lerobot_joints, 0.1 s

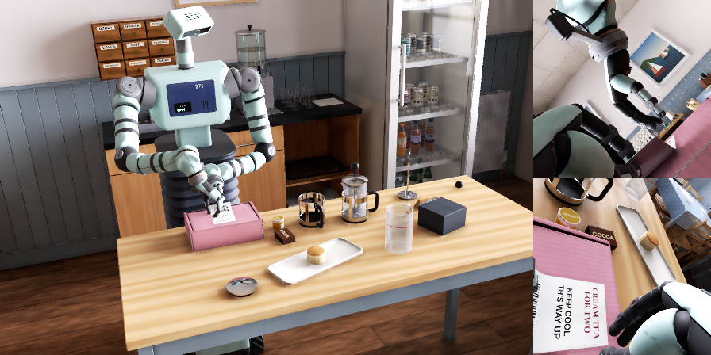R joints 49 18 -38 79 68 -89 28, 524 -28 113, -11 -10 -99, 70 69 -15, 12, tips 13 27 104, 17 52 105, 3 51 105. L joints 15 12 -59 97 -48 -77 108, 441 13 97, 77 1 -64, -64 -1 -77, 0, tips 14 -34 103, 19 -42 104, 4 -43 104. Torso joints 342. Base. Camera 2156 -258 897, -90 23 -38, 27 96 -6
{"right_j1.pos": 48.7, "right_j2.pos": 17.7, "right_j3.pos": -37.8, "right_j4.pos": 78.6, "right_j5.pos": 68.0, "right_j6.pos": -88.8, "right_j7.pos": 27.8, "right_grip.pos": 15, "right_thumb_x.pos": 12.5, "right_thumb_y.pos": 27.0, "right_thumb_z.pos": 104.4, "right_index_x.pos": 17.4, "right_index_y.pos": 51.9, "right_index_z.pos": 105.0, "right_middle_x.pos": 3.2, "right_middle_y.pos": 51.4, "right_middle_z.pos": 105.5, "left_j1.pos": 15.0, "left_j2.pos": 12.1, "left_j3.pos": -59.1, "left_j4.pos": 97.1, "left_j5.pos": -47.5, "left_j6.pos": -76.6, "left_j7.pos": 107.6, "left_grip.pos": 0, "left_thumb_x.pos": 13.5, "left_thumb_y.pos": -33.7, "left_thumb_z.pos": 103.2, "left_index_x.pos": 18.9, "left_index_y.pos": -41.7, "left_index_z.pos": 104.4, "left_middle_x.pos": 3.5, "left_middle_y.pos": -43.5, "left_middle_z.pos": 104.4, "t1.pos": 341.6, "forward.pos": 0.0, "left.pos": 0.0, "turn_left.pos": 0.0}

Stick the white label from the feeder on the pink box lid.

{"right_j1.pos": 49.2, "right_j2.pos": 14.0, "right_j3.pos": -39.6, "right_j4.pos": 74.8, "right_j5.pos": 64.1, "right_j6.pos": -85.2, "right_j7.pos": 27.6, "right_grip.pos": 15, "right_thumb_x.pos": 12.4, "right_thumb_y.pos": 27.1, "right_thumb_z.pos": 104.0, "right_index_x.pos": 17.4, "right_index_y.pos": 52.1, "right_index_z.pos": 105.1, "right_middle_x.pos": 3.3, "right_middle_y.pos": 51.4, "right_middle_z.pos": 105.5, "left_j1.pos": 15.0, "left_j2.pos": 12.1, "left_j3.pos": -59.0, "left_j4.pos": 97.2, "left_j5.pos": -47.5, "left_j6.pos": -76.6, "left_j7.pos": 107.5, "left_grip.pos": 0, "left_thumb_x.pos": 15.0, "left_thumb_y.pos": -42.8, "left_thumb_z.pos": 100.0, "left_index_x.pos": 17.2, "left_index_y.pos": -34.3, "left_index_z.pos": 101.2, "left_middle_x.pos": 3.7, "left_middle_y.pos": -41.2, "left_middle_z.pos": 103.6, "t1.pos": 341.6, "forward.pos": -0.1, "left.pos": -0.1, "turn_left.pos": 0.0}
